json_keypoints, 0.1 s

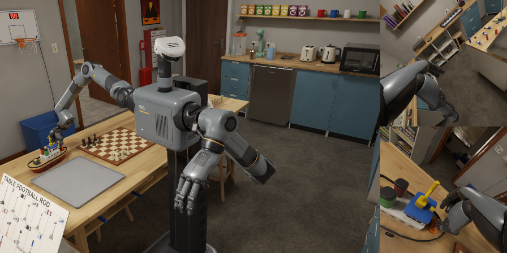R 207 -764 81, 0 -1 -100, 16 -99 1, 31, tips 17 25 123, 26 72 125, 6 72 124, -13 40 67. L 417 443 403, 0 0 -100, -100 0 0, 96, tips 17 13 122, 29 -106 123, 6 -107 125, -18 -107 121. Base. Camera 938 838 914, -72 -56 -42, -62 79 0
{"right": {"points": [206.8, -763.1, 200.9, 202.9, -739.2, 80.7, 211.0, -789.4, 81.2], "thumb": [16.7, 24.8, 122.6], "index": [25.8, 72.4, 125.0], "middle": [5.6, 72.0, 124.2], "ring": [-13.1, 40.0, 66.6]}, "left": {"points": [416.8, 443.8, 522.9, 358.8, 443.4, 402.8, 474.8, 443.4, 402.9], "thumb": [16.9, 12.6, 122.0], "index": [29.1, -106.0, 123.5], "middle": [5.6, -106.9, 124.6], "ring": [-18.0, -107.0, 121.0]}, "base": [0.0, 0.0, 0.000]}

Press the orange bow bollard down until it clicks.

{"right": {"points": [207.1, -764.7, 189.0, 202.2, -737.5, 68.8, 211.5, -794.3, 69.3], "thumb": [17.7, 17.8, 124.6], "index": [25.7, 72.4, 125.0], "middle": [5.6, 72.2, 124.5], "ring": [-13.2, 40.4, 66.4]}, "left": {"points": [417.9, 439.6, 524.4, 359.9, 439.6, 404.4, 475.9, 439.6, 404.4]}}
